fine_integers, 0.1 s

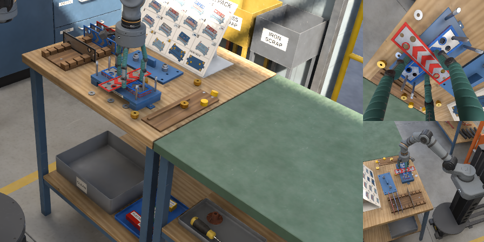R 496 -359 922, -1 0 -100, 0 100 0, 78. Base. Camera -554 -1477 1812, 64 52 -57, 68 -73 10
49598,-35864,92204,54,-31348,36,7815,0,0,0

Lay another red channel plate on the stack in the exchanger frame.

49684,-35915,92704,191,-31347,37,7008,-4,0,0
